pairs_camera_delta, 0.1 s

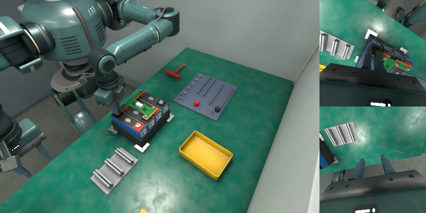R -317 149 471, 4 68 73, -59 61 -53, 46. L -161 10 679, 3 67 74, 38 -69 62, 9. Base. Camera 1425, -4 -68 -73

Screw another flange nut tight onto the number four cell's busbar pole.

R: position x=+0 y=+0 z=+0 | L: position x=+0 y=+0 z=+0 rotation rx=+0.9 ry=+19.0 rz=+20.6 grip=-9
